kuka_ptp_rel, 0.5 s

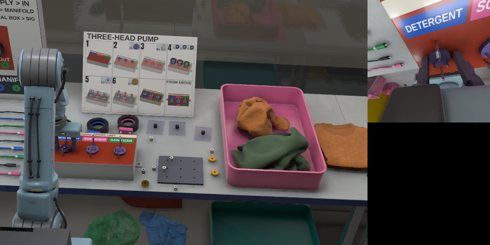R joints 6 20 13 124 -19 43 3, 453 35 85, 0 0 -100, -4 -100 0, 45. Torso joints 471. Camera -809 -322 1177, 79 -3 -61, 1 -100 5

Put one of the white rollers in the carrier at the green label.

PTP_REL {A1 9.13, A2 -6.10, A3 2.53, A4 -4.04, A5 -1.23, A6 11.86, A7 -25.87}
GRIP(18.8)
